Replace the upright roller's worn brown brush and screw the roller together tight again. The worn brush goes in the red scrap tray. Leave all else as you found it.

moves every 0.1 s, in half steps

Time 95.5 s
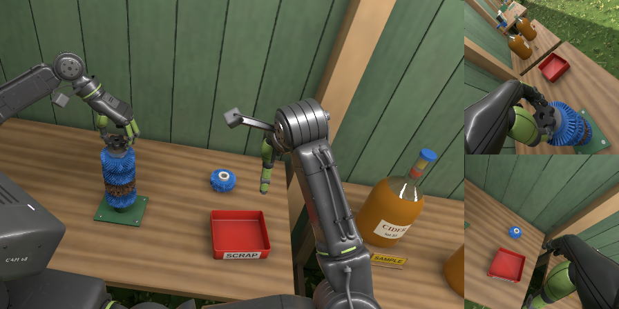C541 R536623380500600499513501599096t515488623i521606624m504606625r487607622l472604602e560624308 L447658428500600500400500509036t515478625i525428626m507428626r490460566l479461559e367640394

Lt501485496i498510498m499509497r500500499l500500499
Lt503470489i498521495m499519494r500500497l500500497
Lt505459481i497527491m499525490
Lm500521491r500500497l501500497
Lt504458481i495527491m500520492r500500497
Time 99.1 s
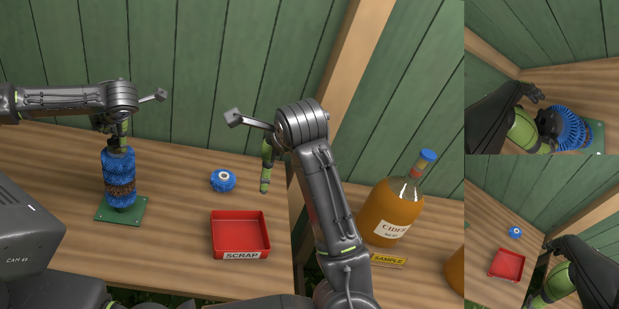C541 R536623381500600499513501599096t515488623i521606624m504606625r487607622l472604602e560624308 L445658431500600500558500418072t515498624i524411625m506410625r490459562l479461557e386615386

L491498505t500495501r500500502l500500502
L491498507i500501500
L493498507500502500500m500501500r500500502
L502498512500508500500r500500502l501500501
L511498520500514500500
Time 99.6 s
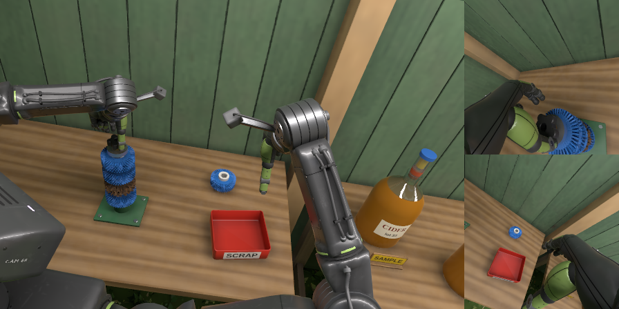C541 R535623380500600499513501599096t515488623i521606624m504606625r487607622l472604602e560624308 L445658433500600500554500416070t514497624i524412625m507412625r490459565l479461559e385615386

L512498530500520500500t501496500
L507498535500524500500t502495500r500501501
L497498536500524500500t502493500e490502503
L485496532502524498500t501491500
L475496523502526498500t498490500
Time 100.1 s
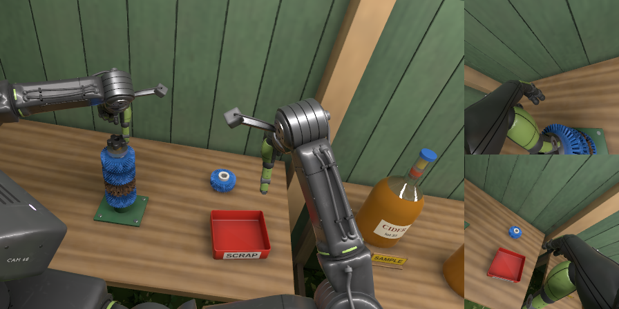C541 R536623381500600499513501599096t515488623i521606624m504606625r487607622l472604602e560624308 L446657442500600500535500406069t521496624i524413625m506413625r490460566l479461559e384617387

L466498510500526500500t495490500
L466498495500526500500t492494500
L472498482500528500500t491499500
L484500470500528500500t492504500
L497498463500528500500t494506500
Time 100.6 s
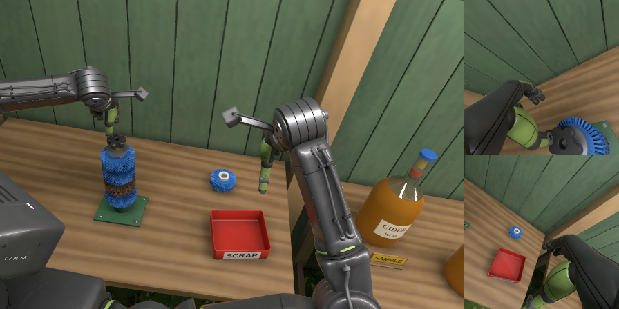C541 R535623381500600499513501599096t515488623i521606624m504606625r487607622l472604602e560624308 L440657440500600500511500401058t513485624i524413625m506413625r490460566l479461559e371618388

L509498463500526500500t497508500
L521498466500526500500t500509500
L532498474500526500500t503509500e502498498
L539498483500524498500t504507500e512498500
L541498494500524498500t506504500
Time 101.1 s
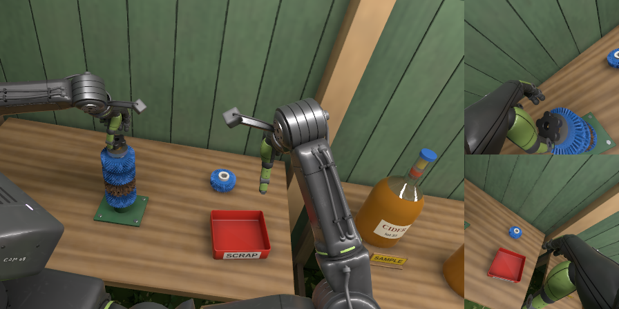C541 R535623380500600499513501599096t515488623i521606624m504606625r487607622l472604602e560625308 L448657433500600500487500401070t509497624i524413625m506413625r490460566l479461559e369618387

L540498505500524500500t507501501
L532498518500524500500t507499501
L523496525500524498500t506496501
L510496530502524498500t505493501
L498498530502526500500t502491501
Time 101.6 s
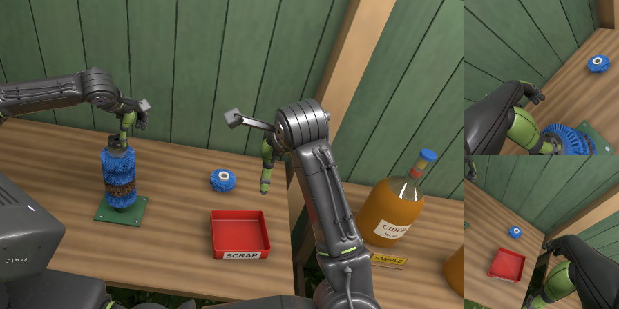C541 R536623380500600499513501599096t515488623i521606624m504606625r487607622l472604602e560624308 L456657438500600500464500407073t521501624i524413625m506413625r490460566l479461559e374621389

L484498526500526500500t498489501
L475500521500524500500t494491500
L466500510500524500500t491495500
L462500495500526500500t489500499
L465502477500526500500t489506499
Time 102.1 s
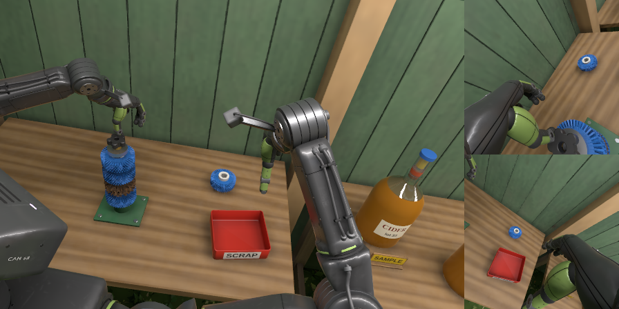C541 R535623381500600499513501599096t515488623i521606624m504606625r487607622l472604602e560624308 L450657442500600500444500417055t516483624i524413625m506413625r490460566l479461559e368625391

L474500468500524500500t492510499
L487498474500516500500t496512500
Lt500511500
Lt502508500
Lt504506500
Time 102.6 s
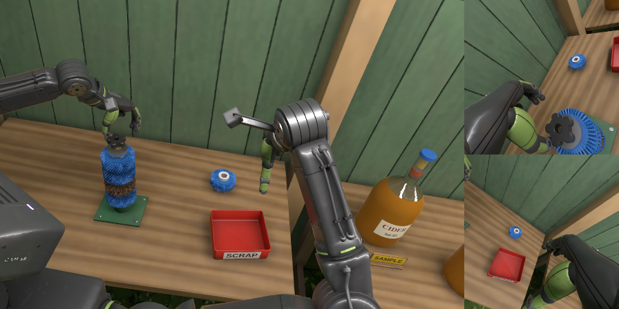C541 R536623380500600499513501599096t515488623i521606624m504606625r487607622l472604602e560625308 L448657438500600500436500423068t509495624i524413625m506413625r490460566l479461559e363627390

Lt505504500
L497498492500504498500t506502500e494494497
L502498474502514498500t506501500
L507498463502522500500t506500501
L520498460500524500500t506500501
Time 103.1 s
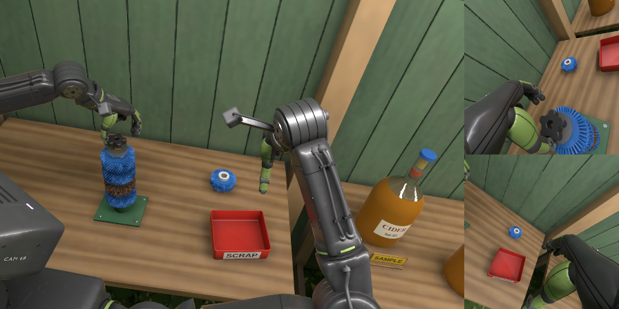C541 R535623380500600499513501599096t515488623i521606624m504606625r487607622l472604602e560624307 L449657433500600500428500431069t513497624i524413625m506413625r490460566l479461559e361627390

L529496468500524500500
L535498477500524500500t505498500
L536498489500524500500
L534496503500524500500t504495500
L529498512500526498500t502494501
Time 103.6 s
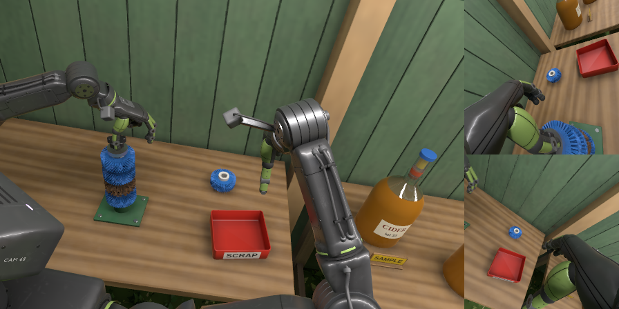C541 R535623380500600499513501599096t515488623i521606624m504606625r487607622l472604602e561624308 L459657429500600500414500450072t520499624i524413625m506413625r490460566l479461559e368629392

L517498521500526498500t499492501
L504498527500524500500t496492501
L490498529500524500500t493494500
L479500523500526500500t491498499
L466500515502526500500t490502499
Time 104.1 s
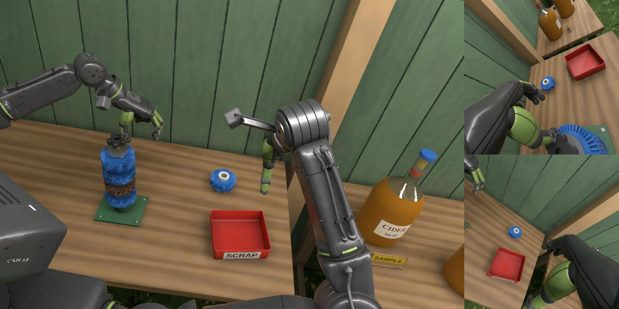C541 R536624380500600499513501599096t515488623i521606624m504606625r487607622l472604602e560624308 L460656435500600500404500472056t519483624i524413625m506413625r490460566l479461559e375633393

L459502503502526500500t491507499
L457502488500526500500t494511500
L463500475500524500500t498513500
L473498462500524500500t502512500e476504499
L484498457500526500500t504509500e480502497
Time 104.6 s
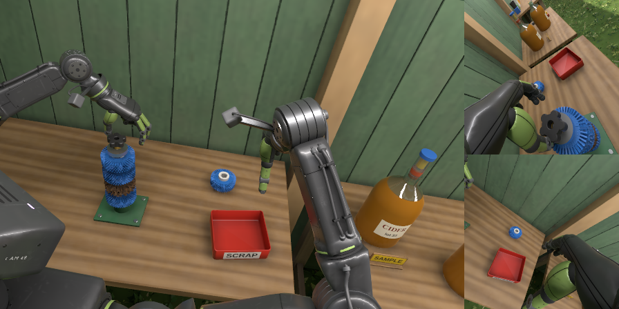C541 R535623381500600499513501599096t515488623i521606624m504606625r487607622l472604602e560624308 L452657430500600500400500495068t509495624i524413625m506413625r490460566l479461559e369635393

L496496455500526500500t506506500
L510498459498524500500t507502500
L521498465498524500500t507499501
L526498473500524500500t506497501
L530496484500526500500t504495501
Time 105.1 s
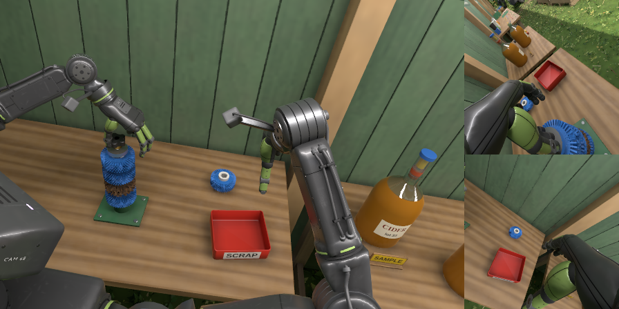C541 R535623380500600499513501599096t515488623i521606624m504606625r487607622l472604602e560624308 L456656421500600500402500518075t517503624i524413625m506413625r490460566l479461559e372636394

L531496498500526500500t502491501
L525498509500524498500t498489501
L515498520502524498500t493489500
L502500531502526500500t491493500
L487500533500526500500t489499499
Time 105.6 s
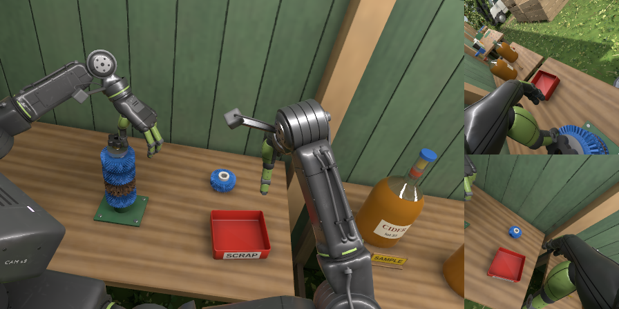C541 R536623380500600499513501599096t515488623i521606624m504606625r487607622l472604602e560624308 L461656424500600500409500541057t521484624i524413625m506413625r490460566l479461559e386635393

L472502526500526500500t489504499
L463502519500524500500t491509499
L460500509500522500500t496511500
L471498504500516500500t500512500
L496498514t503510501
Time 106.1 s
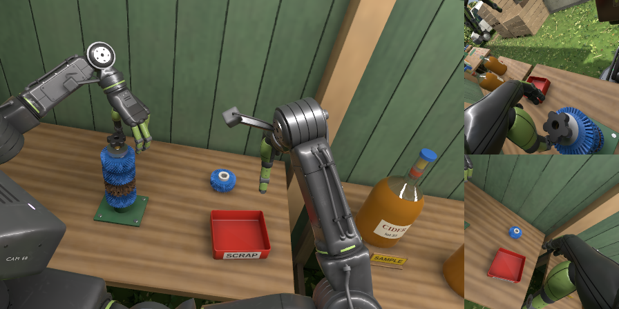C541 R535623381500600499513501599096t515488623i521606624m504606625r487607622l472604602e560624308 L455656429501600499418501558066t509494623i524413625m506413625r490460566l479461559e392634392

L509498519t505507500
L488498514t504500501e520478489
L457498504t503497500e450492509
L441498488t502496500e404506521
L451502475
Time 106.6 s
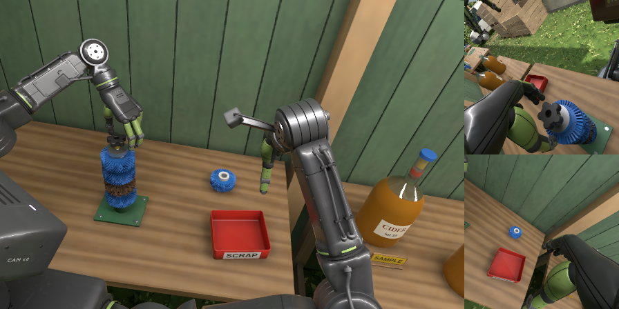C541 R535623381500600499513501599096t515488623i521606624m504606625r487607622l472604602e560624308 L448656430500600500418500557067t514494624i524413625m506413625r490460566l479461559e388631392

L472500480t501499500
hold
hold
hold
L498498498t500491500i500509500m500508500
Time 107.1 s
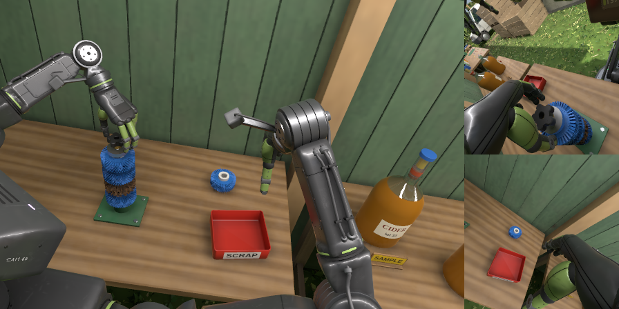C541 R536624380499600499513501599096t515488623i521606624m504606625r487607622l472604602e561624307 L447657428500600500418500557066t515494624i524413625m506413625r490460566l479461559e382632393

L498498498t500487500i500512500m500512500
L501498496t500487500i500512500m500512500
Lt500490500i500512500m500512500
L501498496t500491500i500512500m500512500
Lt500495500i500508500m500511500
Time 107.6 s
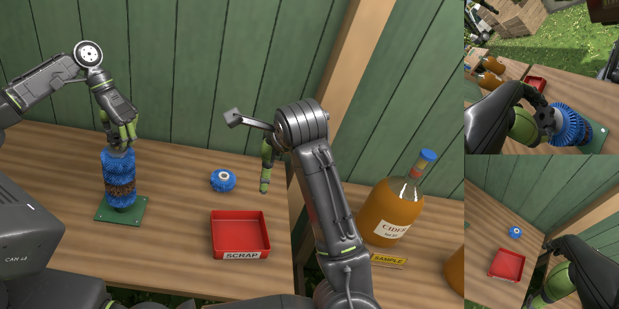C541 R536623380500600499513501599096t515488623i521606624m504606625r487607622l472604602e560624308 L448656428500600500418500557035t515480625i525430626m506430626r490460566l479461559e382632393

Lt501486497i499506498m500505497r500500499l500500499
Lt503468489i497513495m499512493r500500497l500500497
Lt504461485i497516494m499515492
Lt503471490i498514496m499513495r500500497
Lt503470490i498518496m500517495r500500497l501499498
